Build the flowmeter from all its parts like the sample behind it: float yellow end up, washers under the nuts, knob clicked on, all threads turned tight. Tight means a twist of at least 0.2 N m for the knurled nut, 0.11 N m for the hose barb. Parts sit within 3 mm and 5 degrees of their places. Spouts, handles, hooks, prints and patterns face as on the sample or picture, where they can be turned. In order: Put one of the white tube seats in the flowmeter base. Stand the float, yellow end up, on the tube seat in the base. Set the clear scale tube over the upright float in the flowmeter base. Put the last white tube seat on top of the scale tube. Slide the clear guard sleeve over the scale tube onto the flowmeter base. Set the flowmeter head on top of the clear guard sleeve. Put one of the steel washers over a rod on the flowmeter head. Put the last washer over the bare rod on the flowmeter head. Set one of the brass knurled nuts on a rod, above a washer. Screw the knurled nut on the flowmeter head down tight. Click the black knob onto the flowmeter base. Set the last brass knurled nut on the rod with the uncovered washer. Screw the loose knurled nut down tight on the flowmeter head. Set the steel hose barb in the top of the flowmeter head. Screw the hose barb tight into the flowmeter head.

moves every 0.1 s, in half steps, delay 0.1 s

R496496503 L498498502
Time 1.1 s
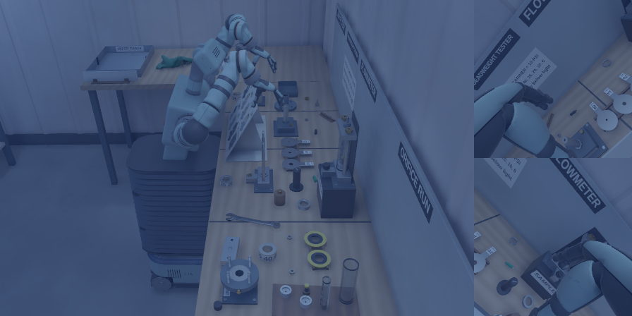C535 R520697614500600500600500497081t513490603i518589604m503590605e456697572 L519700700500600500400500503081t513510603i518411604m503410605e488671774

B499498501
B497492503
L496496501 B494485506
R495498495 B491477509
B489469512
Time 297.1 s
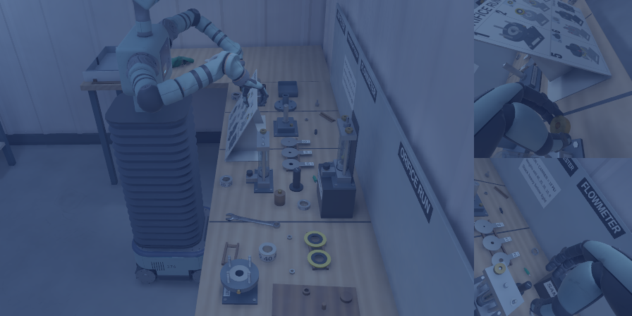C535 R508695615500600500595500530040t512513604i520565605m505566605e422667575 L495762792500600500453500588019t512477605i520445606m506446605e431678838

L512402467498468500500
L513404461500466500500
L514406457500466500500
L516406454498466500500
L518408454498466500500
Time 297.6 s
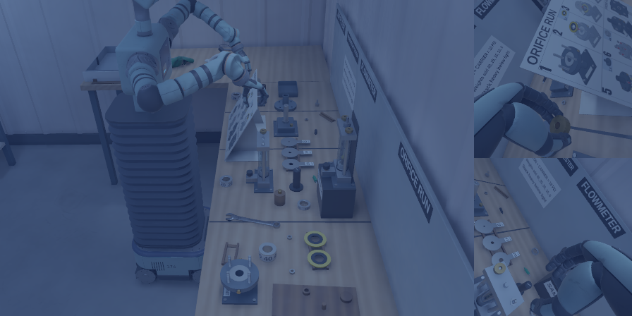C535 R508696615500600500595500530040t512513604i520565605m505566605e422667575 L499736782501600501428500569019t513477605i520445605m506446605e428662838

L518408454498466500500
L518408452498466500500
L516414454498468500500
L515424459500470500500
L510448468500474500500
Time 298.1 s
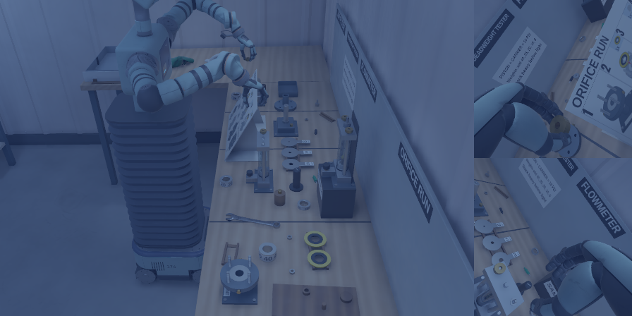C535 R508696615500600500595500530040t512513604i520565605m505566605e422667575 L504711770501600500410500543019t513477605i520445605m506446605e434658835

L506472479498480500500
L502488487498486500500
L501496494500488500500
L501502494500490498500
L501508494500488498500
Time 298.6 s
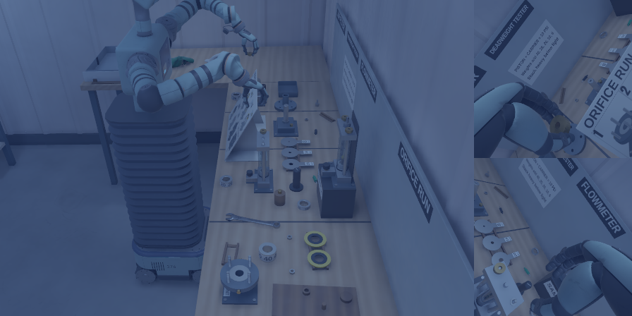C535 R508696615500600500595500530040t512513604i520565605m505566605e422667575 L506704764500600500403500526019t513477605i520445605m506446605e441657832

L499520494500484500500
L499532494500482500500
L500530498500486500500
L498522500500490500500
L496512501
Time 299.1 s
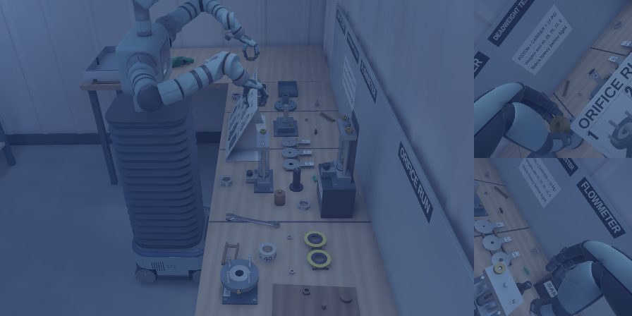C535 R508696615500600500595500530040t512513604i520565605m505566605e422667575 L507711762501600500401501512019t513477605i520445605m506446605e446659830

hold
hold
L498496500
B500499499
B501491494
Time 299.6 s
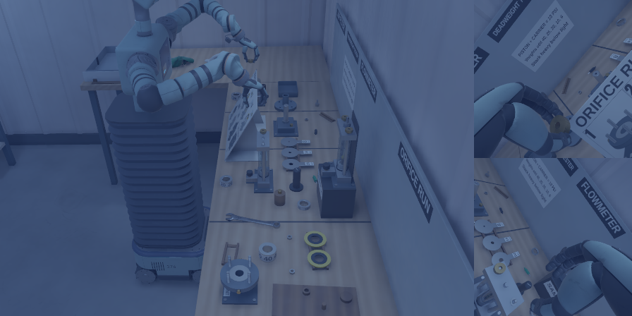C535 R508696615500600500595500530040t512513604i520565605m505566605e422667575 L507712762501600500401501510019t513477605i520445605m506446605e446660830

B501477485
B502463476
B502452469
B502446465
B502446465
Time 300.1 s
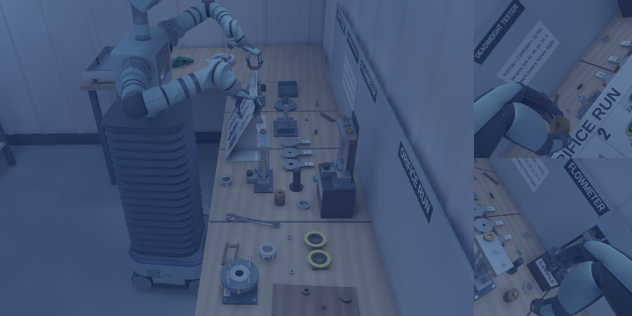C535 R500696589500600499597500522040t512513604i520565605m505566605e412667559 L511713735501600500402501518019t513477605i520445605m506446605e455660810

B502453469
B502464476
B501478485
B501490493
B502489492
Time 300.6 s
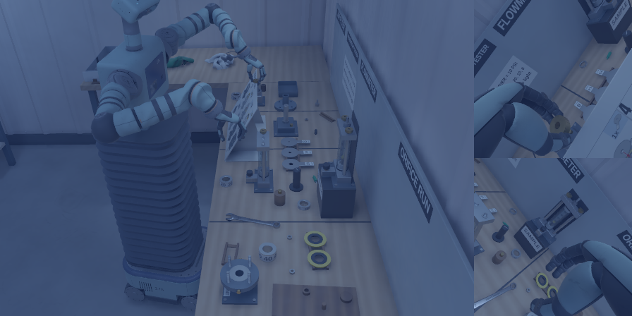C535 R487696558500600500599500513040t512513604i520565605m505566605e397667535 L512712703501600501404501527019t513477605i520445605m506446605e463660782

B506475483
B509461474
B511451469
B511447466
B511448466
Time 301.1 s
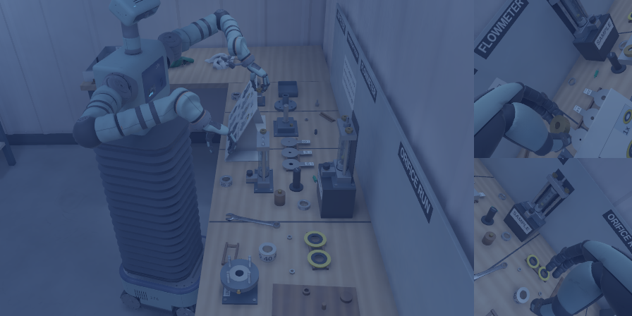C535 R478696532500600500600500505040t512513604i520565605m505566605e386667519 L515713674501600500407501536019t513477605i520445605m506446605e473660758

B510455471
B507466478
B504481487
hold
hold
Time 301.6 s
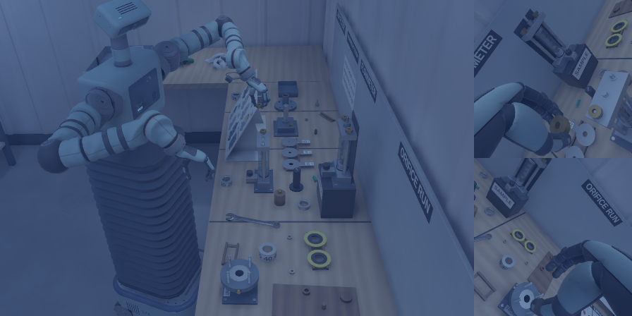C535 R465696506500600500600500496040t512513604i520565605m505566605e371667498 L513712644501600500410501543019t513477605i520445605m506446605e479660730

hold
hold
hold
hold
hold
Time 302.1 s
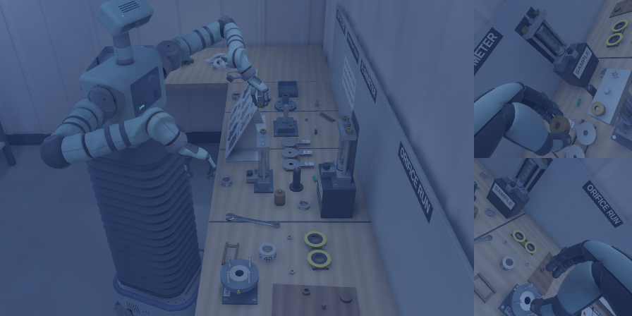C535 R466696507500600500600500496040t512513604i520565605m505566605e371667498 L514713645501600500410501543019t513477605i520445605m506446605e480660729

Lt502489497i500506499m499506498
hold
hold
L500500496500496500500
L499502482500492500500
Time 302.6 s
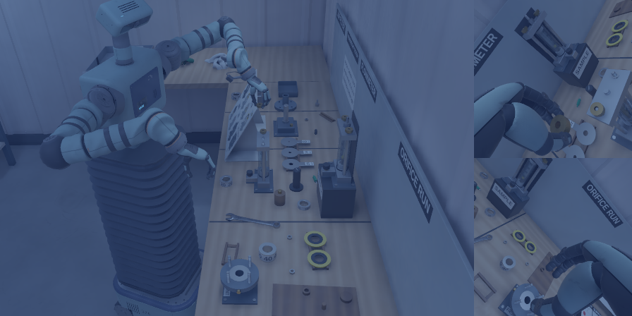C535 R466696507500600500600500497040t512513604i520565605m505566605e371667498 L514713646501600500410501543019t513477604i521445606m505446605e480660729

L499506466500486500500
L500512452500478500500
L501518439500472500500
L502522432500466500500
L502520427499464498500
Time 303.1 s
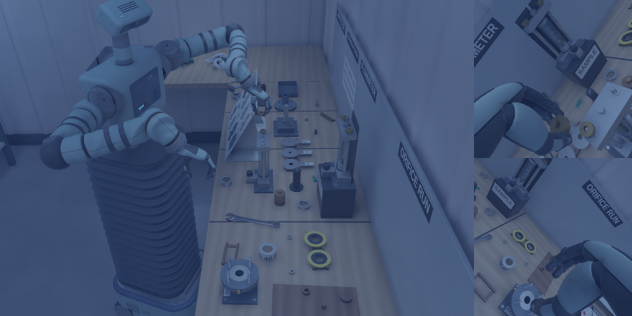C535 R466696507500600500600500496040t512513604i520565605m505566605e371667498 L515717633500600500403500524019t514477604i521445606m505446605e489664716

L499520427499466498500
L500518433500468500500
L500518444500470500500
L498520462499476498500t500489497m500505498
L499522478499480498500
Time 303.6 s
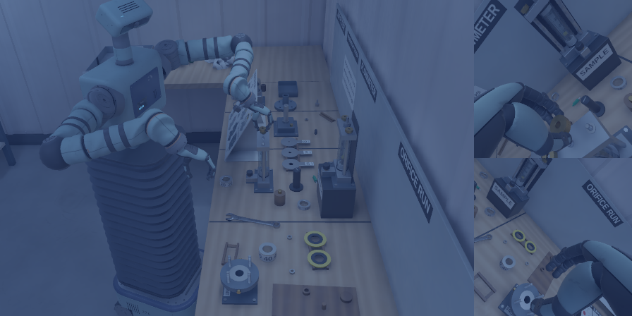C535 R465696506500600500600500496040t512513604i520565605m505566605e371667498 L515723614500600501400500493019t514477604i521445606m505446605e496666689

L499520491497486499500
L500516500497492499500
L499508503500496500500
hold
hold
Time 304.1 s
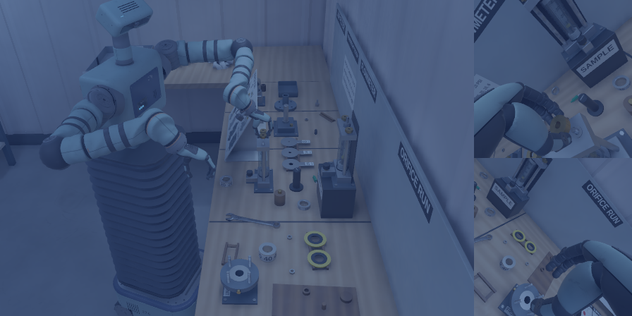C535 R465696507500600500600500497040t512513604i520565605m505566605e371667498 L515728612500600500401500484019t513477604i521445606m505446605e497668681

hold
hold
L499496505
hold
L500498504
hold
